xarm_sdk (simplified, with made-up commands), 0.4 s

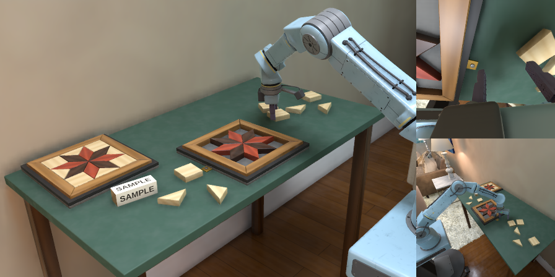R 673 -156 54, 0 -11 -99, 54 -84 9, 64. Base. Camera -182 957 659, 65 -62 -44, -70 -71 -4
arm.set_servo_cartesian([673.2, -155.7, 54.2, 174.6, 3.3, 32.5])
arm.set_gripper_position(760)
base.move(0.0, 0.0, 0.0)

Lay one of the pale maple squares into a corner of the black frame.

arm.set_servo_cartesian([691.3, -224.1, 52.6, 179.3, 1.2, 62.0])
base.move(-0.1, 0.0, 0.0)
